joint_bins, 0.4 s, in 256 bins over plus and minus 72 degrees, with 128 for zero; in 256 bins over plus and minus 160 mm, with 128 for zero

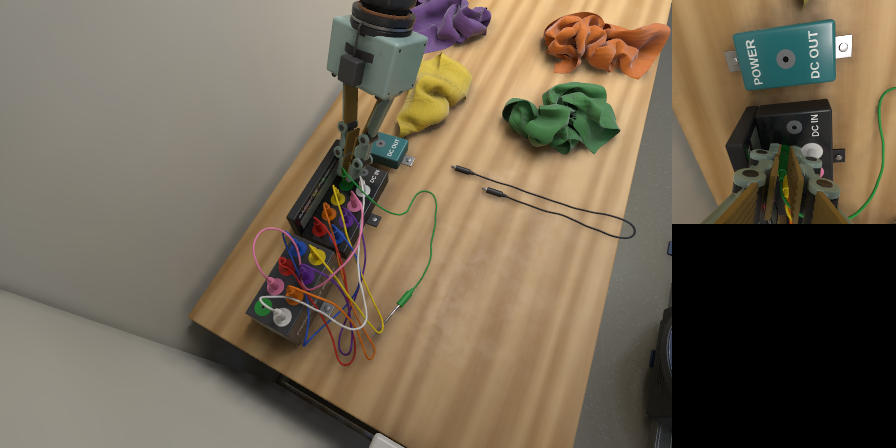R joints -4 65 63 31 49 -91, 1071 205 72, 11 40 -91, -97 25 0, 10. Torso joints 183. Base. Camera 825 552 615, 34 -36 -87, -87 -47 -14

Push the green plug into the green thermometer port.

128 129 128 129 127 127 0 128 128 128 128
